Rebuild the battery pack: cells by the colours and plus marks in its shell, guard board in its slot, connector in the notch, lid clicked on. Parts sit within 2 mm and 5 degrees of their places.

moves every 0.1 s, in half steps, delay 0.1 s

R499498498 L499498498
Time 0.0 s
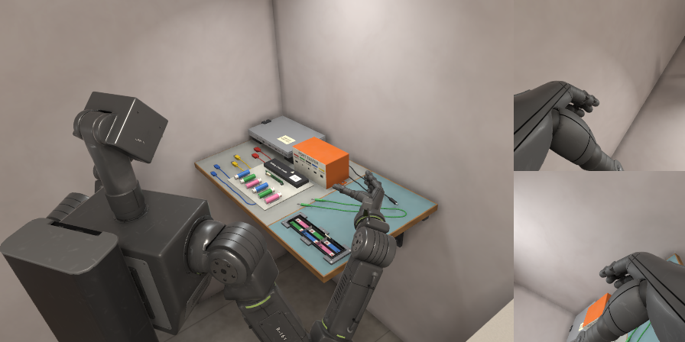C531 R539628445452487587587509549081t513490603i518589604m503590605r489590602l476588586e499693372 L401613529590491543542542420081t513510603i518411604m503411605r489410602l476412586e357692457

Lm500501500
Li498500500m500516499r500509501l500502501
Li496500500m500537488r500536496l502520506
Li496500500m501546468r502553473l505545497
Li497500500m502534464r502543457l506551473
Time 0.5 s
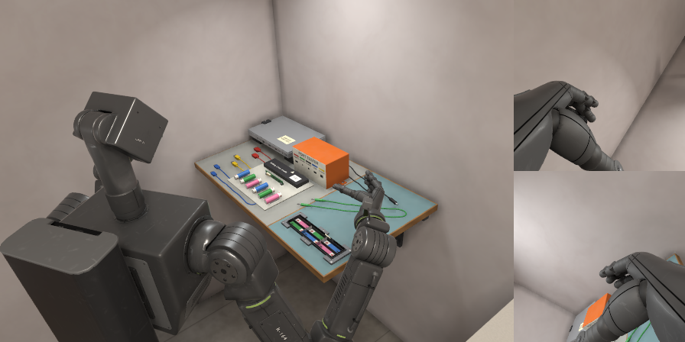C531 R539628445452487587587509549081t513490603i518589604m503590605r489590602l476588586e499692372 L402613529590492543542542419072t513510603i515411604m503440598r489436601l478426591e358692457

Lm501515474r502519463l503531461
Ll501509472
Lm500501494l500500487
Lr500499496l501500495
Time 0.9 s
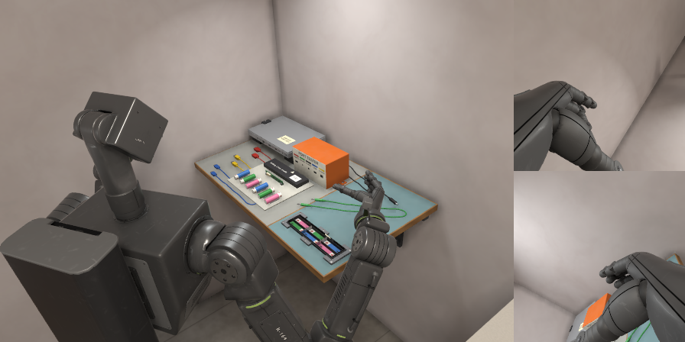C531 R539628445452487587587509549081t513490603i518589604m503590605r489590602l476588586e499692372 L402613529590492543542542420060t513511603i513411604m505464566r491467559l482468554e357692457

R499496498 L497498499
R499490498e498490501 L497490499e499490498
R499478498e498478501 L499478498e499478498
R497466499e497466499 L498464496e501464497
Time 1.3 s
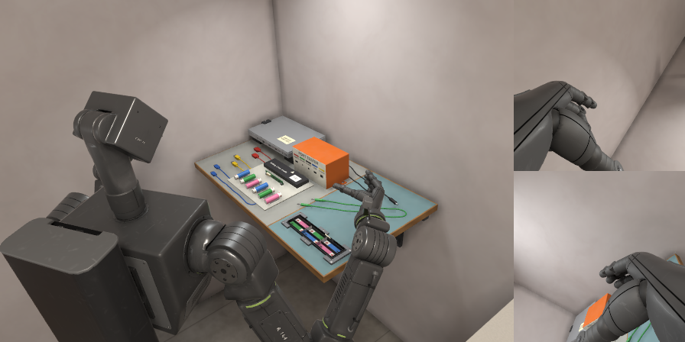C531 R539627445452487587587509549081t513490603i518589604m503590605r489590602l476588586e500692372 L401612529590492543542542420061t513511603i513411604m505464563r491466556l482468550e357691457

R496454497e500456500 L498454496e500456500
R497442499e506448499 L498442496e501448506
R499434498e512442501 L499436498e502442513
R499438498e507444501 L499438498e502444508
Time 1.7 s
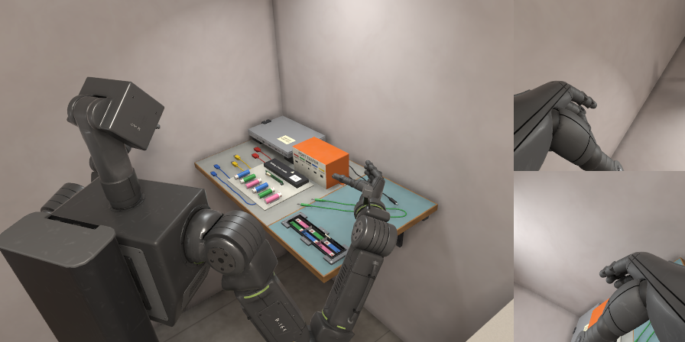C531 R539619445452487587587509549081t513490603i518589604m503590605r489590602l476588586e500685372 L401604529590491543542542420061t513511603i513411604m505464563r491466556l482468550e357685457

R499440498e505444502 L499440498e501444506
R499442498e501446502 L497444499e501446502
R499442498e501446502 L497442499e501446502
R499446498e497446499 L497446499e501446497
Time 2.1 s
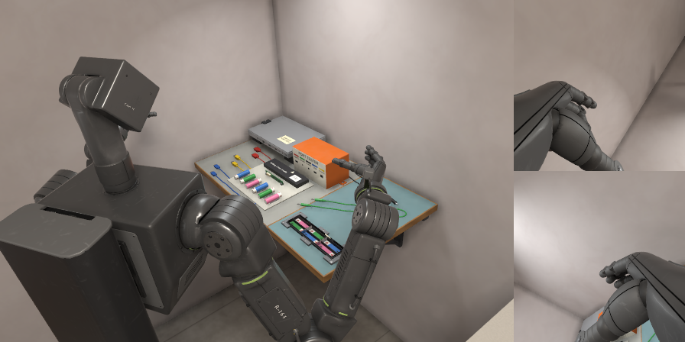C531 R539609445452487587587509549081t513490603i518589604m503590605r489590602l476588586e501676372 L401594529590492543542542419061t513511603i513411604m505464563r491466556l482468550e358675459

R496446497e497446499 L499446498e501446497
R496446497e499446498 L499446498e499446498
R496446497e500448500 L499446498e499448498
R499444498e503446501 L499444498e501446502
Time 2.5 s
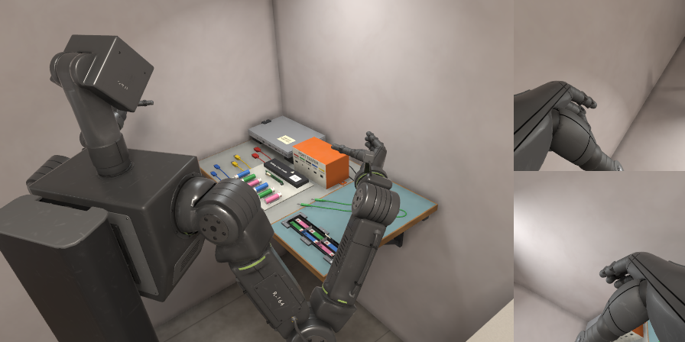C531 R539600445452487587587509549081t513490603i518589604m503590605r489590602l476588586e501667372 L402585529590491543542542420061t513511603i513411604m505464563r491466556l482468550e358666459

R499446498e498448501 L499448498e501448497
R499446498e498446501 L498446496e501446497
R499446498e498446501 L498446496e499446498
R499446498e500446500 L496444497e499446498
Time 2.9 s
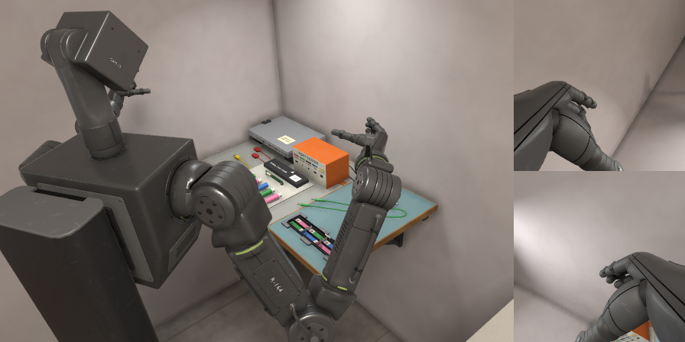C531 R539591445452487587587509549081t513490603i518589604m503590605r489590602l476588586e501658372 L402576529590492543542542420061t513511603i513411604m505464563r491466556l482468550e358657459

R499444498e500446500 L497444499e500446500
R499444498e500446500 L497444499e500446500
R497446499e500446500 L499446498e500446500
R497446499e500448500 L499448498e499448498
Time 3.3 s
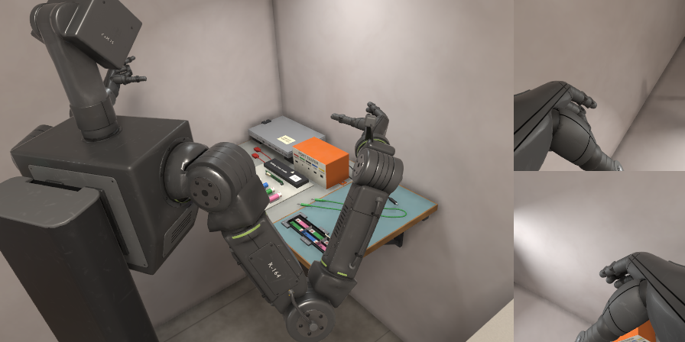C531 R539582445452487587587509549081t513490603i518589604m503590605r489590602l476588586e501648372 L401566529590492543542542420061t513511603i513411604m505464563r491466556l482468550e358648459

R496446497e500448500 L498446496e500448500
R498448496e498448501 L498448496e501448497
R498456496e491450500 L498456496e499452489
R499468498e488460499 L499468498e498462487
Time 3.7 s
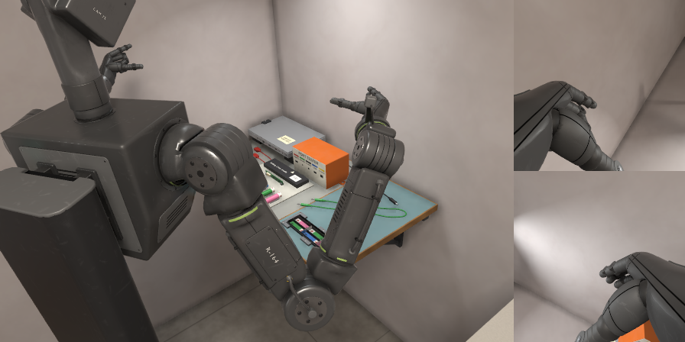C531 R539573445452487587587509549081t513490603i518589604m503590605r489590602l476588586e501640372 L401558529590492543542542420061t513511603i513411604m505464563r491466556l482468550e358639459

R499482498e491476500 L499482498e499476489
hold
R499496498
hold
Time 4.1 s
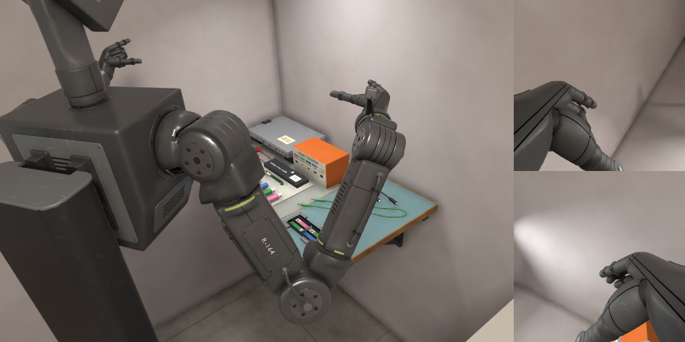C531 R539570445452487587587509549081t513490603i518589604m503590605r489590602l476588586e499635372 L402555529590492543542542420061t513511603i513411604m505464563r491466556l482468550e357634456

hold
hold
hold
B501500496
B503501487
